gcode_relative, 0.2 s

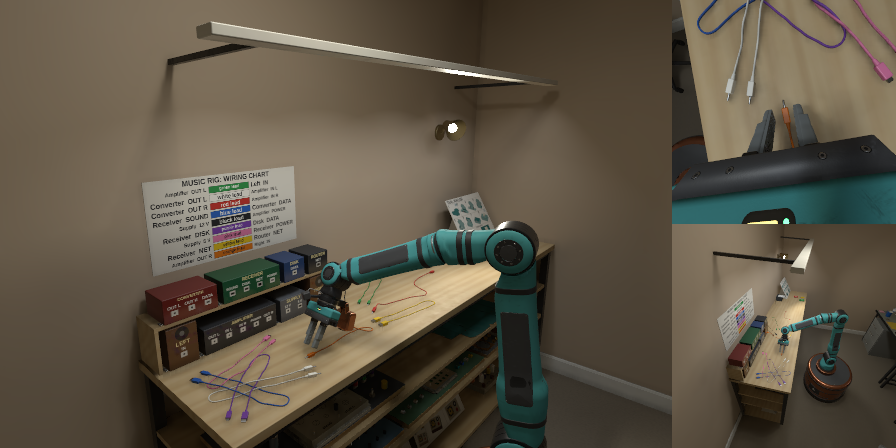R 666 166 48, 10 52 -85, 98 -19 0, 27. Camera -100 1122 733, 55 -80 -24, -82 -57 -1

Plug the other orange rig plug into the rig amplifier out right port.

G91 G1 X0.1 Y-1.0 Z-7.3
